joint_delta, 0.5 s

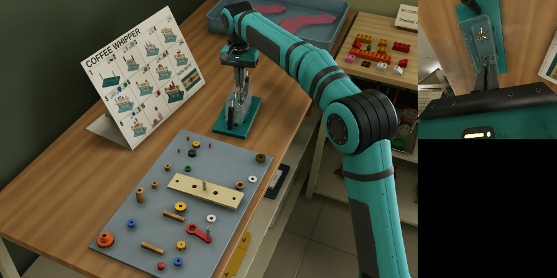R joints 59 25 71 -3 87 44, 476 -722 112, -8 4 -100, 97 -22 -9, 4. Camera 458 527 980, 7 -74 -67, -100 -10 1

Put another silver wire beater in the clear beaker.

R500500500500500500520
